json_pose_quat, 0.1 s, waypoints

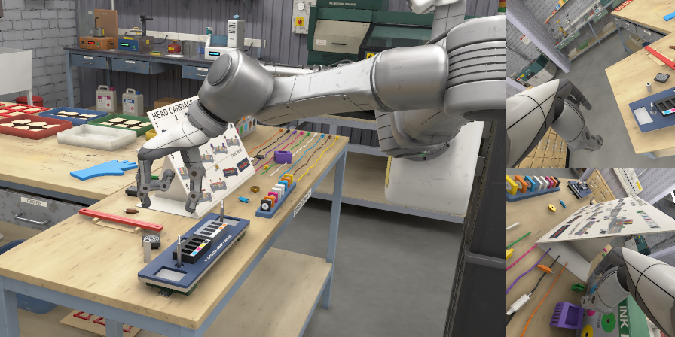R 719 -391 88, 25 -2 -97, 10 100 1, 17, tips 15 27 134, 17 73 135, 7 47 80, -10 43 71. L 434 510 229, 0 0 -100, -97 -24 0, 37, tips 13 -14 134, 16 -88 136, 7 -47 80, -11 -43 71. Base. Camera 46 1202 551, 32 -90 -31, -94 -35 5
{"right": {"position": [0.719, -0.391, 0.088], "rotation": [0.127, 0.049, 0.991, -0.002], "gripper": 0.017, "thumb": [0.015, 0.027, 0.134], "index": [0.017, 0.073, 0.135], "middle": [0.007, 0.047, 0.080], "ring": [-0.010, 0.043, 0.071]}, "left": {"position": [0.434, 0.510, 0.229], "rotation": [0.000, -0.787, 0.617, 0.001], "gripper": 0.037, "thumb": [0.013, -0.014, 0.134], "index": [0.016, -0.088, 0.136], "middle": [0.007, -0.047, 0.080], "ring": [-0.011, -0.043, 0.071]}, "base": [0.000, 0.000, 0.000]}

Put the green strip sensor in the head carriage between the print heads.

{"right": {"position": [0.731, -0.376, 0.073], "rotation": [0.131, -0.009, 0.991, 0.000], "index": [0.016, 0.074, 0.135]}, "left": {"position": [0.433, 0.509, 0.230], "rotation": [0.000, -0.787, 0.617, 0.000], "gripper": 0.038, "thumb": [0.013, -0.013, 0.134], "index": [0.016, -0.088, 0.135]}}
